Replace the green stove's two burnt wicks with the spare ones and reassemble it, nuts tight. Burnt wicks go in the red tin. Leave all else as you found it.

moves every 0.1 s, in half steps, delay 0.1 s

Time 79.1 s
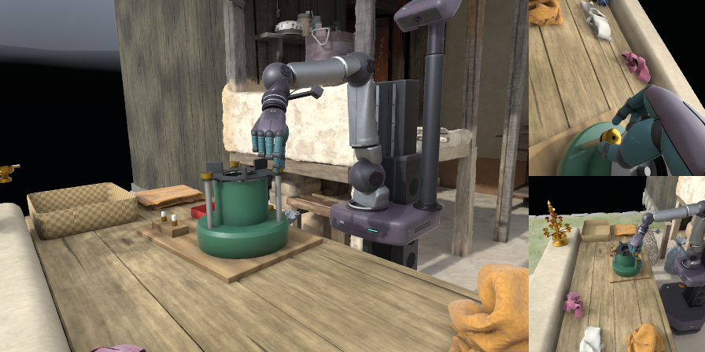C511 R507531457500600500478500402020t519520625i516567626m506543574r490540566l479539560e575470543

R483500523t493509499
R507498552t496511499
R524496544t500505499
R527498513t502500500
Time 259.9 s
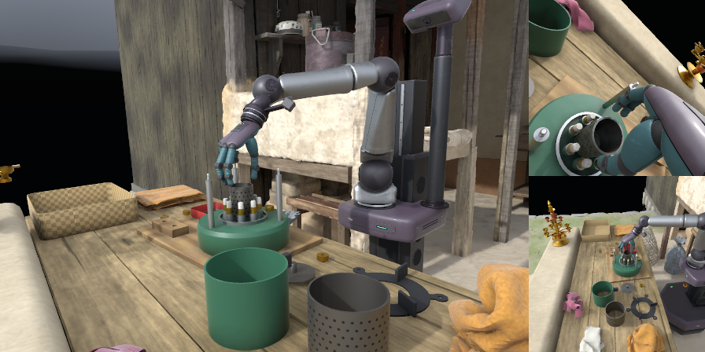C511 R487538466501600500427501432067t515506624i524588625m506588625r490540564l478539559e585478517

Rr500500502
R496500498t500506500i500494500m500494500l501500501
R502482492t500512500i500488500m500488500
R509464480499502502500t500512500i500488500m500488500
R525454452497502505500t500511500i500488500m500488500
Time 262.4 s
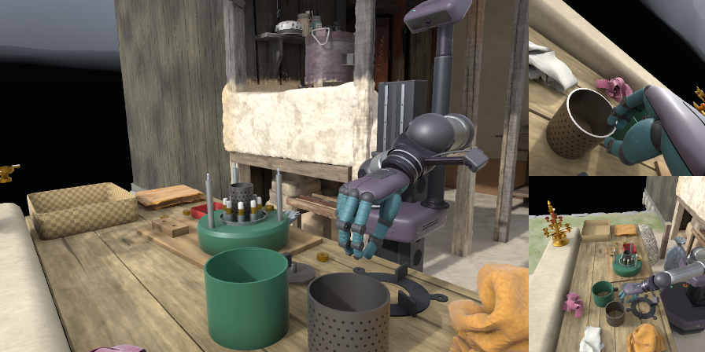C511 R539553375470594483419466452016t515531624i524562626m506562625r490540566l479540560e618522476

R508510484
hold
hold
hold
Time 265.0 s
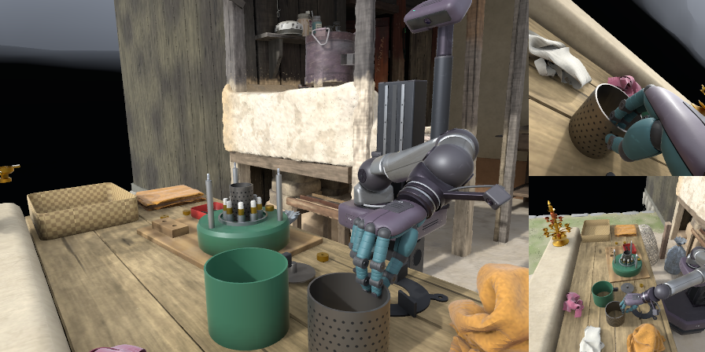C511 R541563372469593482420464452003t515537624i524554626m506554626r490540566l479540560e620527474

Rt499500500i499498499m500498499
Rt502520492i497489495m499490494r500501499l500500499
Rt505538479i495481490m498482488r500500497l500500497
Rt509548466i493475486m497476483
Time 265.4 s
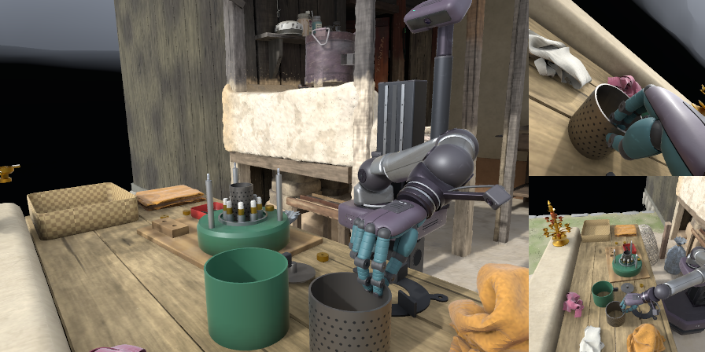C511 R541563372469593482420464452000t515539624i523552625m506552625r490540565l479540559e620527474

Rt509546468i494475486r500500497l501500497
Ri494474485m497475483r500500497l501501498
Rt508544469r500500497l501501498
R497496501r500500497l500500498
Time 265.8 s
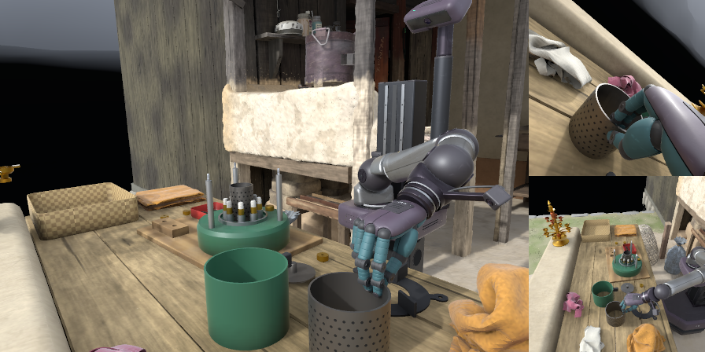C511 R541563372469593482420465452000t515541623i524552625m507552625r490540561l479540555e620527474

R497478501
R496452503r500501497l500500498
R494418508
R492392518e488462512
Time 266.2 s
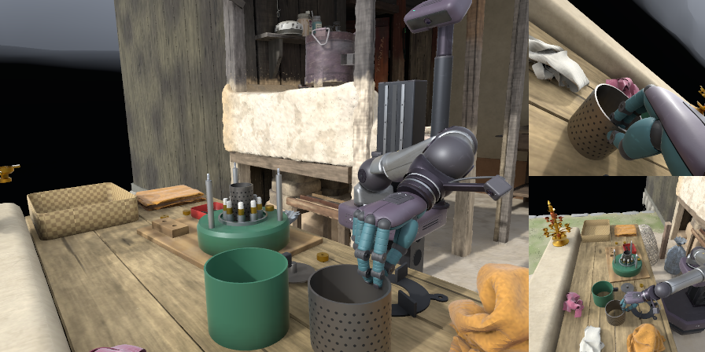C511 R541556372469594482420465452000t515541623i524552625m507552625r491541558l479540553e618523475

R486376531500502500500r499501499l500501498
R481374542
R473380558
R468388569r500501499
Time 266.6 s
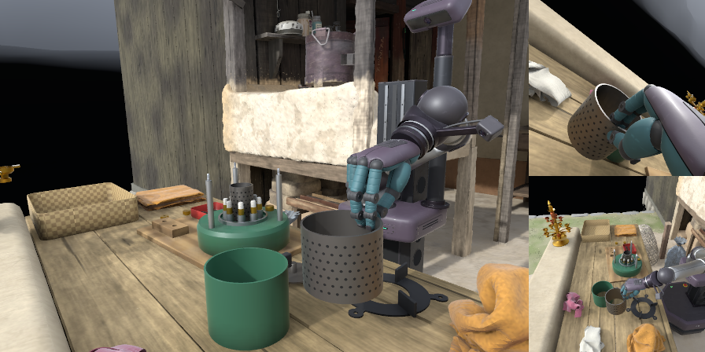C511 R538534379469594482419465453000t515541623i524552625m507552625r490541557l478541551e615513480

R464398582
R459406591
R456416599500502500500
R451424605e515444558
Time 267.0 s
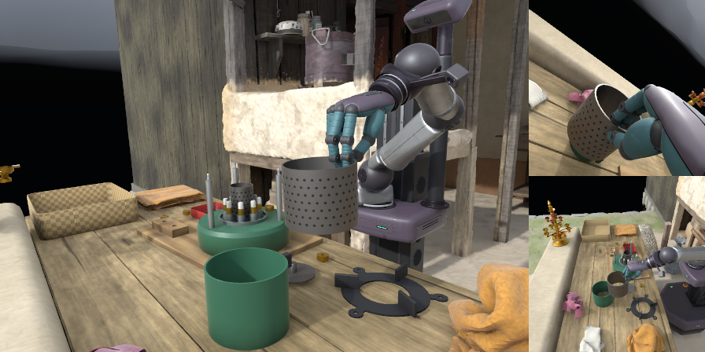C511 R532516394469594482419465453000t515541623i524552625m507552625r490542556l478541551e616500490

R450436611
R448446615500502500500
R447456619
R446464620
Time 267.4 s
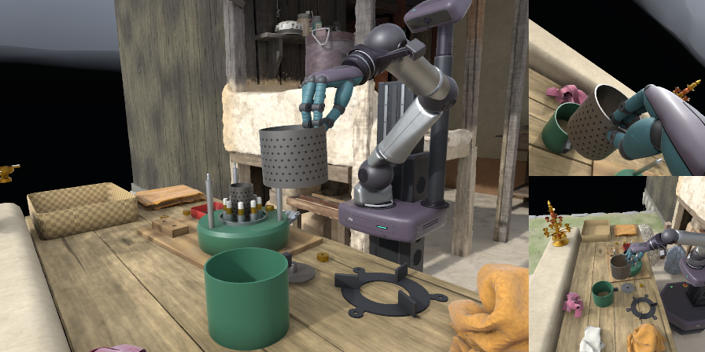C511 R524506414469593482419464454000t515541623i524552625m507552625r490542556l478541551e617490502

R444474624500502500500
R443482626e506460576
R443494626e505464575
R444506624500502500500e504466577
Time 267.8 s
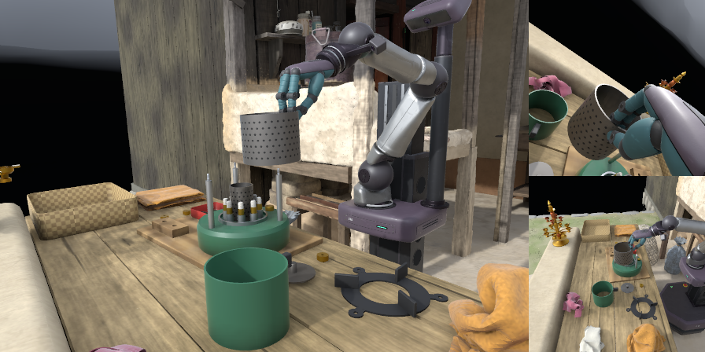C511 R515501437469593482418464455000t515541623i524552625m507552625r490542556l478541551e617481516

R444520624
R445534622502502501500
R447554614502502501500
R452572603
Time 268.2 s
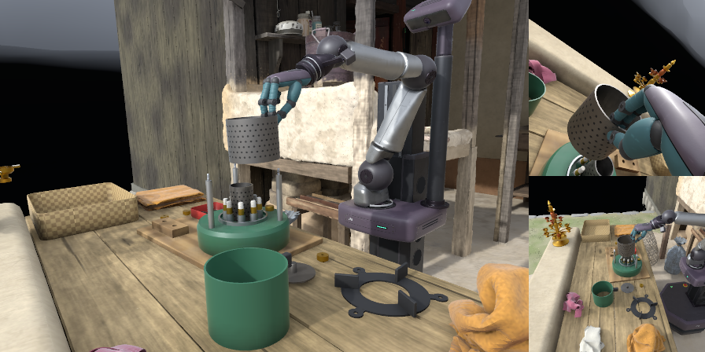C511 R506506458469593483418464455000t515541623i524552625m507552625r490542556l478541551e615475530

R459592587500502500500
R468604569
R480600543m497474481r500501500
R487582523
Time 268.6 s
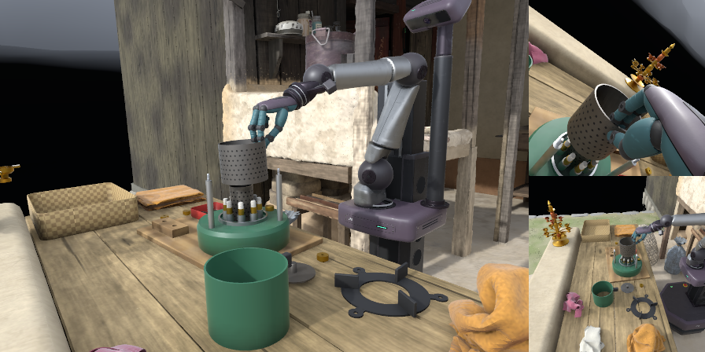C511 R500523472469593483418464456000t515541623i524552625m507552625r490542556l478541551e613473537

R494550508
R495524502
hold
hold
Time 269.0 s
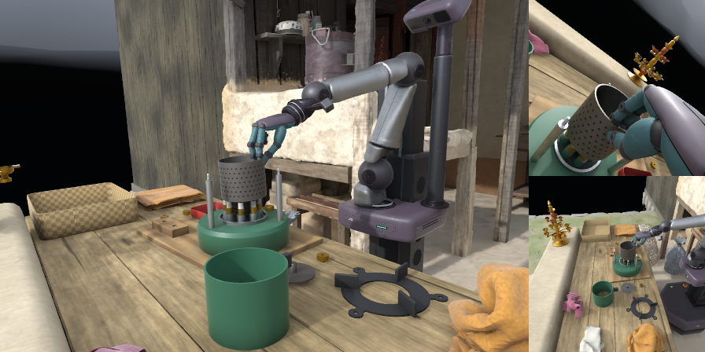C511 R500529473468593483418464456000t515541623i524552625m506552625r490543556l478541551e611473538

hold
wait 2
R495502497
hold
hold
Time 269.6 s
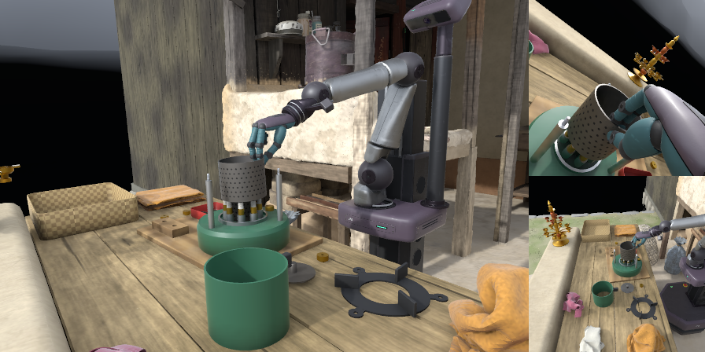C511 R500529473469593483418464456000t515541623i524552625m506552625r490543556l478541551e611473538

hold
R494502499498500504500
R493506501497500505500
R493518501497500505500
R496530500
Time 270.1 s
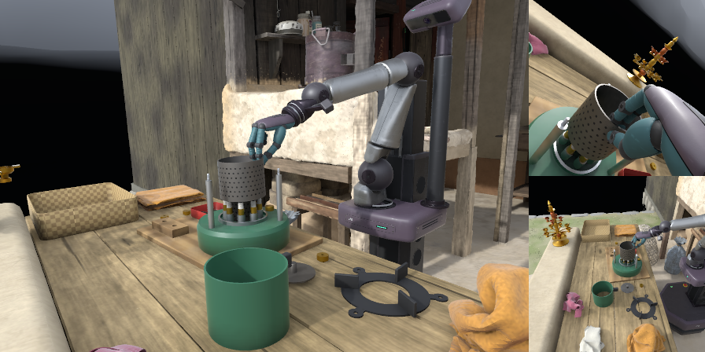C511 R499530473467593482418462457000t515541623i524552625m506552625r490543556l478541551e611473538

R496540498
R496544498
R496546498
R496544500
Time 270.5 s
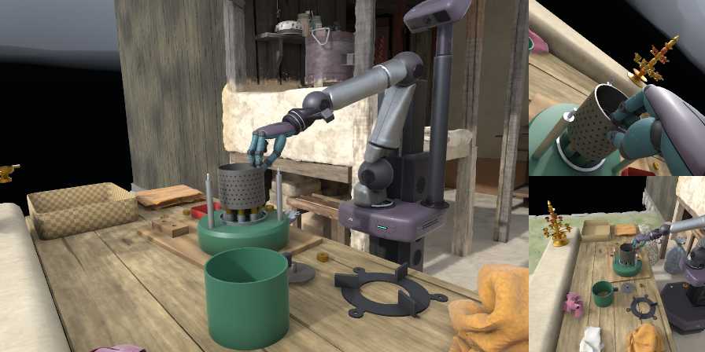C511 R499536473466592482419461457000t515541623i524552625m506552625r490543556l478541551e609472537

R496536500
R496528498t509544470
R496524498
R496522498
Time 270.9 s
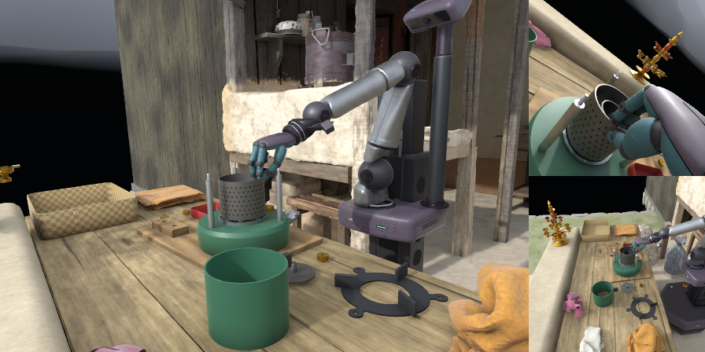C511 R499542473466592482419461457000t515541623i524552625m506552625r490543556l478541551e608472536

hold
hold
hold
hold
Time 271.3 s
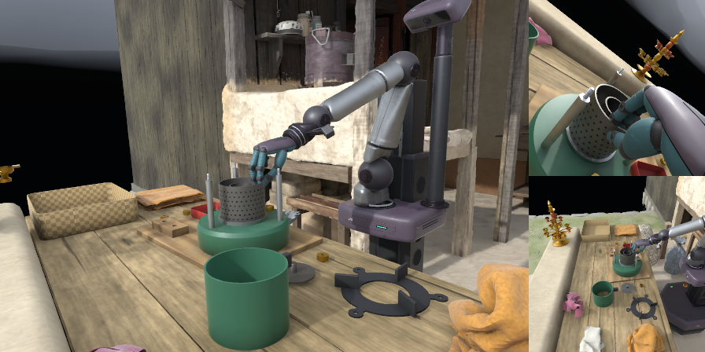C511 R499544473466592482419461457000t515541623i524552625m506552625r490543556l478541551e607472536

hold
R494504499
R494506499
hold
hold
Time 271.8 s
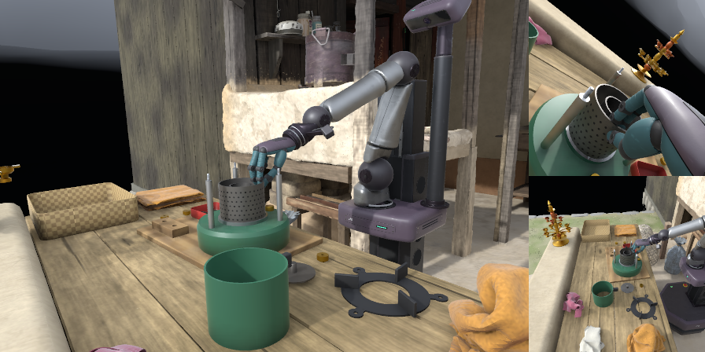C511 R499544473466592482419461457000t515541623i524552625m506552625r490543556l478541551e607472536

hold
Rt504525489i496486494m498486492
R496502498t500499500i500499500m500499500
Rt500498500i500502500m499502500
Rt499497500i501504500m498504500
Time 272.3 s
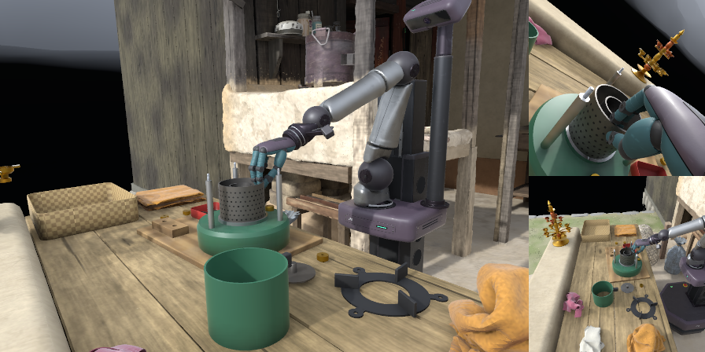C511 R499544473466592482419461457001t516538624i524554626m507553626r490543556l478541551e607472536

Rt499492500i501511500m499510499r500499502l500499501
R494500499t499491500i500511499m499510499r500498504l501497503
R494484499t500494501i500506500m499507500r500499503l500498505
R495462497t500499501i499501500r500499506
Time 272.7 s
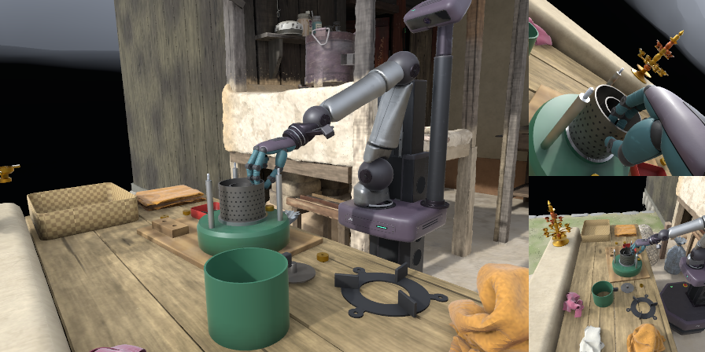C511 R499543473466592482419461457019t515529624i524564625m506564625r490541559l479539554e607472536

R497440492r500499505l500500502
R499428478500502500500m500499500r500499505l501500502
R503432446500504500500r500500502
R507446410500506500500r500500502l501500502
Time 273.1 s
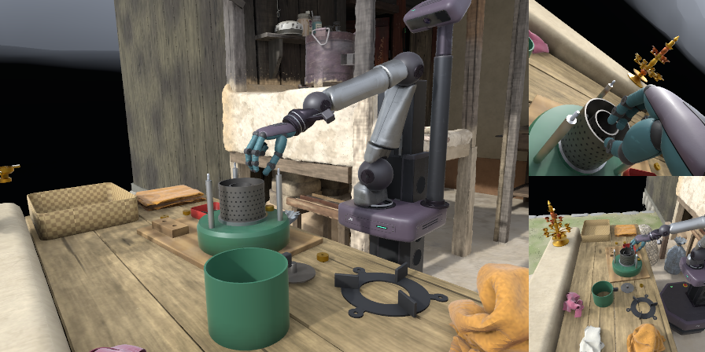C511 R500531469465592482418461458018t515530625i523564625m506563625r490540565l479539557e612473534

R510472383500506500500l500500502
R512496371500506500500
R513516369499506502500
R513526369499508502500l500500501
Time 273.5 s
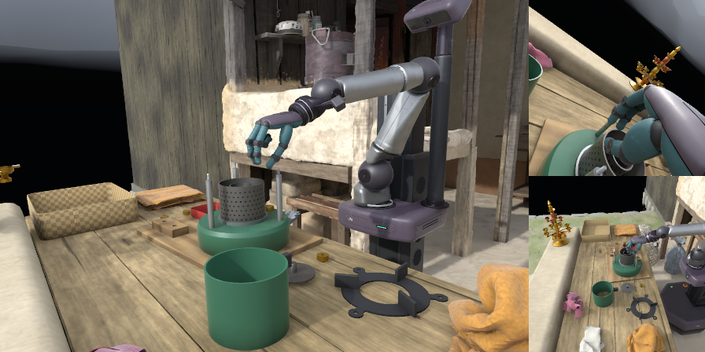C511 R502528448464592484417461461018t515530625i523564625m506563625r490540566l479539559e616481514

R513534369497508501500
R512540371498506499500
R511544373500506500500
R513546374499506502500
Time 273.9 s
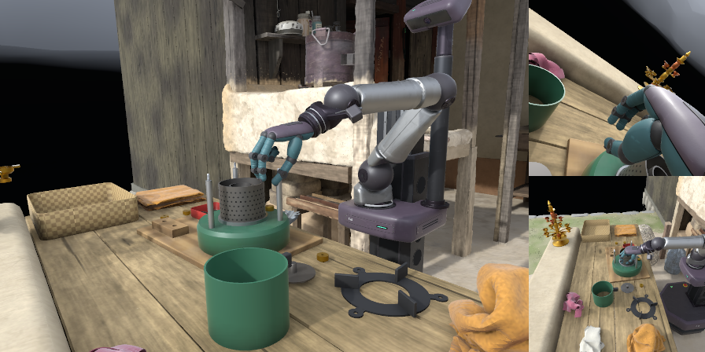C511 R504534425463592485415460465018t515530625i523564625m506563625r490540566l479539560e617495495

R513550374499506502500
R514552376497508501500
R512554380
R512558384500506500500
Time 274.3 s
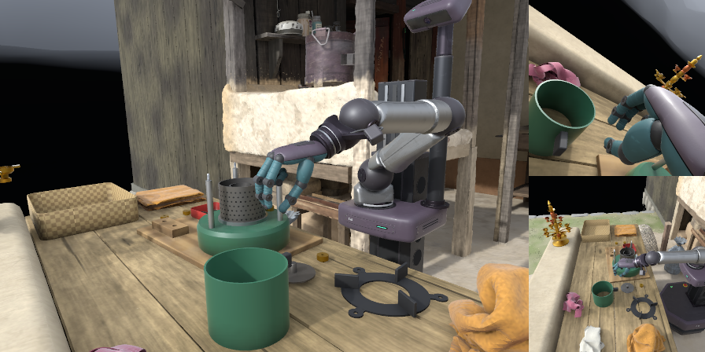C511 R507542403462591486414460469018t515530625i523564625m506563625r490540566l479539560e614511480

R509554405500504500500
R506546430500504500500
R503528461
hold
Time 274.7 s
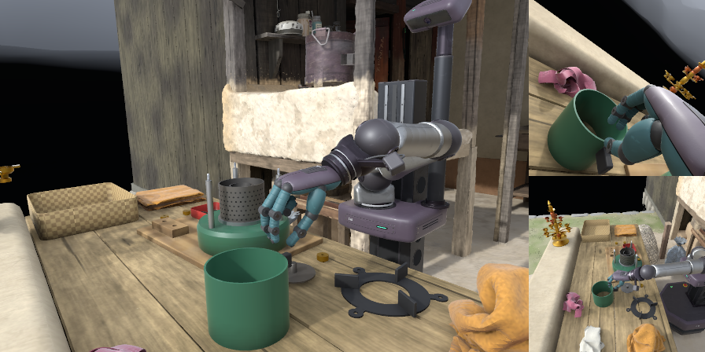C511 R508551389462591488413460471018t515530625i523564625m506563625r490540566l479539560e608523473

hold
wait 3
R499500502
hold
hold
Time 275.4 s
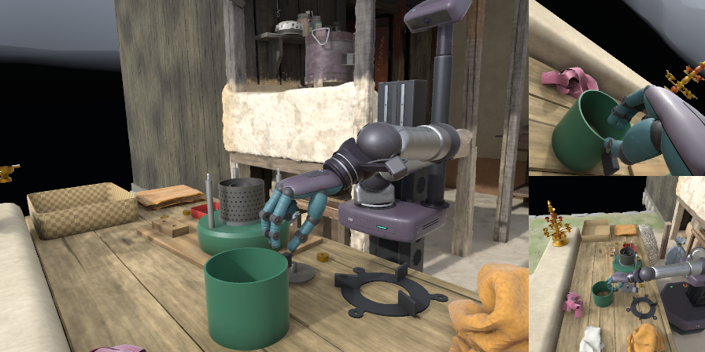C511 R509551388462591487413460471018t515530625i523564625m506563625r490540566l479539560e608523473

hold
R497516501500496500500
R497530501500492500500
R497540501
R497540501
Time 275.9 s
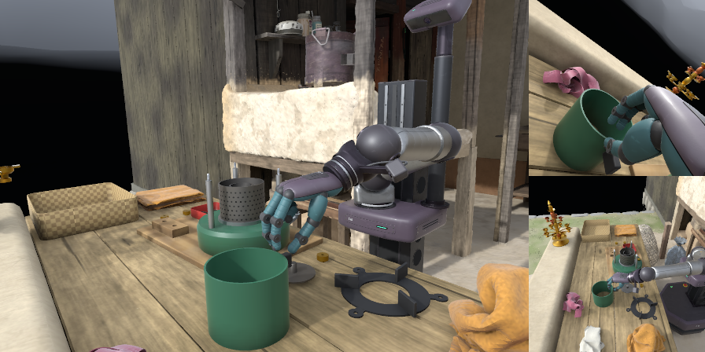C511 R509553388462591486414459468018t515530625i523564625m506563625r490540566l479539560e609523473

R497530501
hold
hold
hold
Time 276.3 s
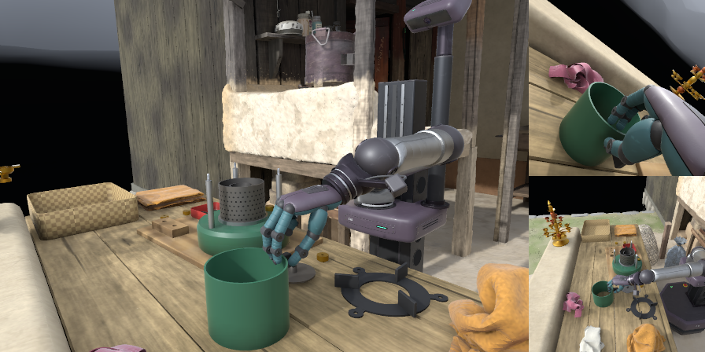C511 R509558388462591486415459468018t515530625i523564625m506563625r490540566l479539560e610524473

Rt500506500i500495500m500496500
R497504501
Rt500506500i500495500m500495500
Rt500506500i500495500m500495500
Rt500505500i500495500m500495500
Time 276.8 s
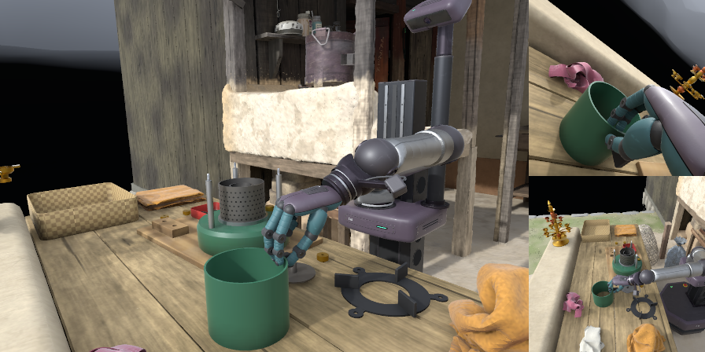C511 R509558389462591486415459468007t515537625i524558626m506558625r490540566l479539560e610524473

Rt500505500i500494500m500495500
Rt501510497i499495498m500496498r500500499
Rt504530485i497486493m499487492r500500497l500501498
R498504499t507545470i495477487m498479486l501500497
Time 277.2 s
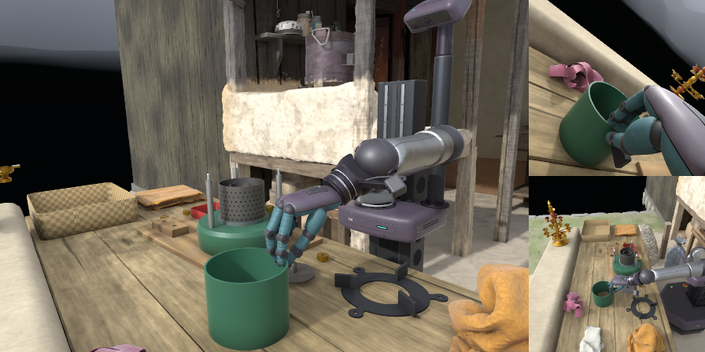C511 R509558389462591486414459468000t515540625i524555626m506555626r490540566l479539560e610524473

Rt508547465i494474486m498476484r500500497l501501497
Rt508546466i494473485m498475483r500500497l501501497
Rt508545467r500500497
Rr500500497l500500498
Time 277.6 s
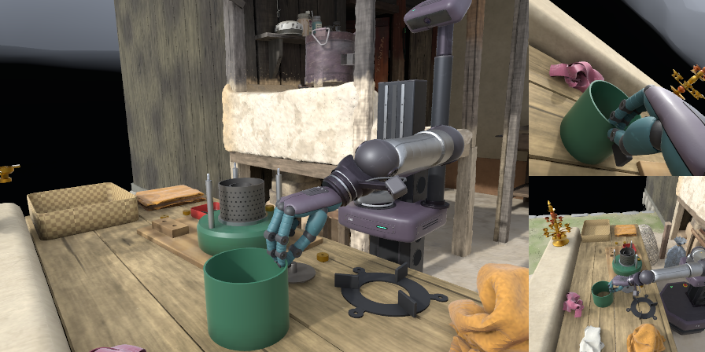C511 R509558388462591486414460468000t515544623i524555625m507555625r490540561l479540555e610524473

Rr500500497l500500498
hold
R497490501r500501497l500501498e508506502
R497470501e501496503
R496444514e504478511
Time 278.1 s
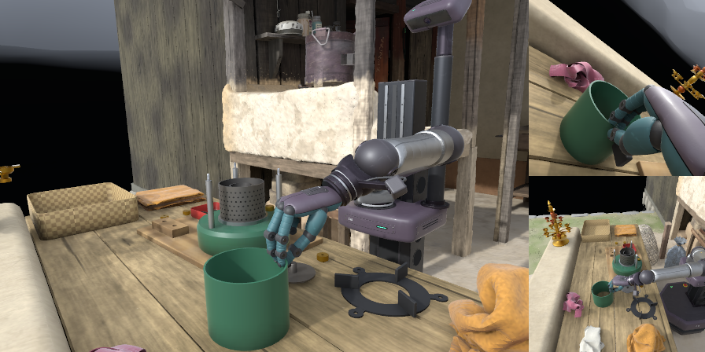C511 R509557388462591486414460468000t515544623i524555625m507555625r491541558l479541553e609524473

R494420532t508544468r499501499l500501499e510456525
R493406558e521440534
R490402577499498502500e527428546
R491402591r500502499e532426555
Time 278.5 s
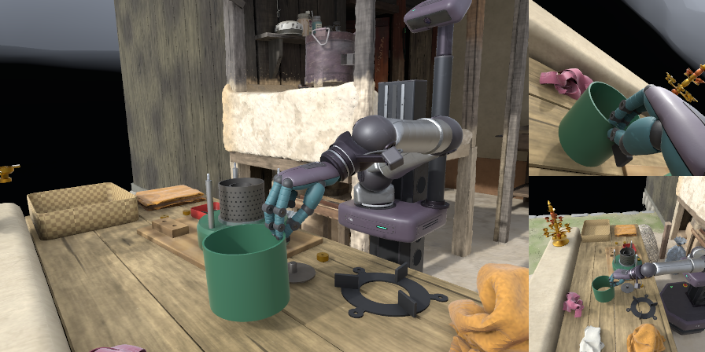C511 R508543395462591486414460468000t515544623i524555625m507555625r490542556l478542551e611514478

R490408597e529426560
R490412601e528428564
R488414605500500500500e524430566
R488418607e522434570
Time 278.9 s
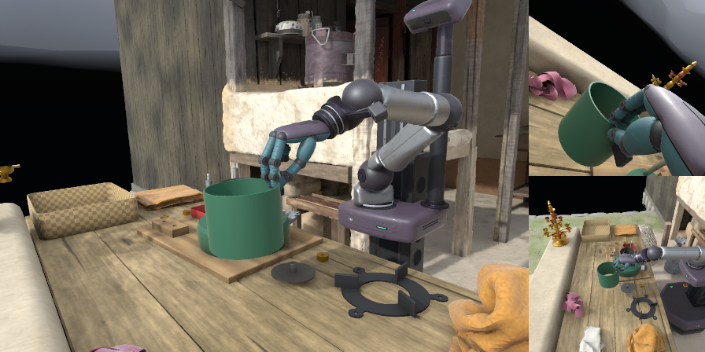C511 R507527412462591485415459467000t515544623i524555625m507555625r490543556l478542551e615500490

R487422609e521438574
R488426611e519442577
R488430616e517446581
R487436618e517450585
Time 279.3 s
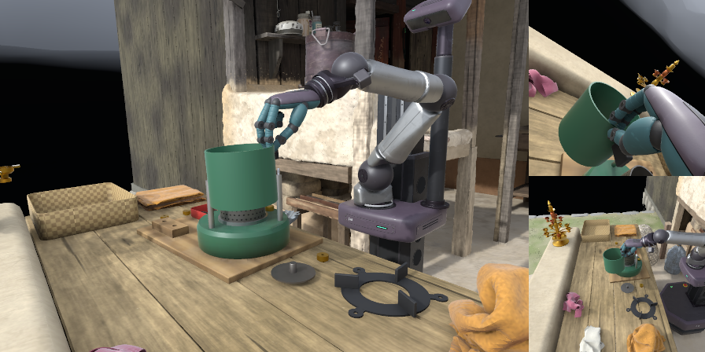C511 R506512431462591485415459467000t515544623i524555625m507555625r490543556l478542551e618488504

R485442621e517454587
R486454624e518458590
R486470628500498500500e521464592
R487500622
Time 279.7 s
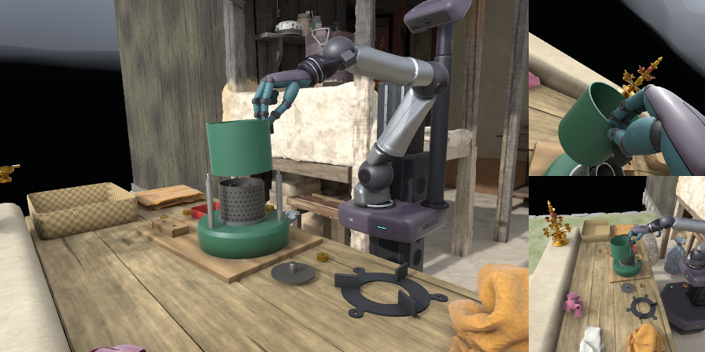C511 R504502453462591485415459467000t515544623i524555625m507556625r490543556l478542551e619480521

R486538606
R490566579
R491574547
R495558520
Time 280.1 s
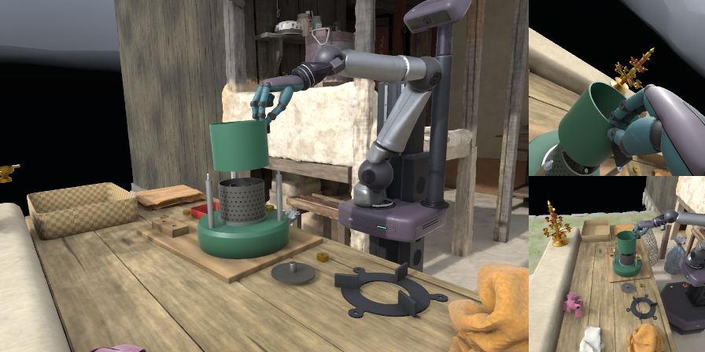C511 R503509471462591484415459466000t515544623i524555625m507555625r490543556l478542551e622477531

R497532505
R497512501
hold
Rt507543469m497474482
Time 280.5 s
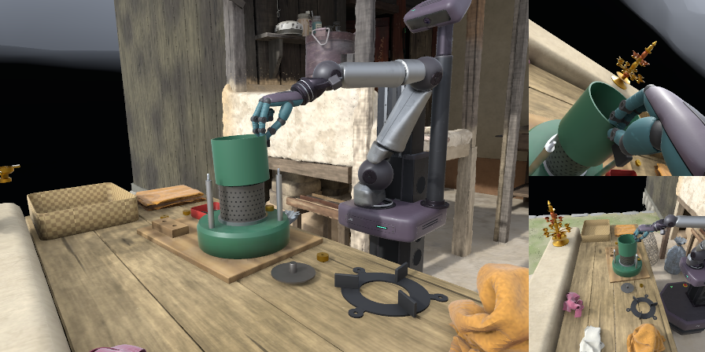C511 R503514472462591485415459466000t515544623i524555625m507556625r490543556l478542551e622477531

hold
hold
R498502499500502504500
R500506500500502509500
R500520500
